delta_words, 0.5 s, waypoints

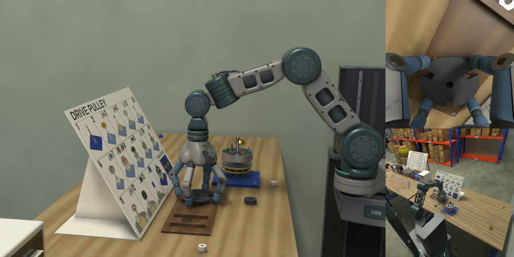R 18 449 1228, 0 100 0, -92 0 40, 96, tips 0 -57 157, 57 0 157, 0 58 157, -58 0 158. Base. Camera 473, 0 21 98, 100 -1 0

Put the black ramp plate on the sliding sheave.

R up 24 away 1 close 15t500513498i480500497m500479497r520500497 B500500500
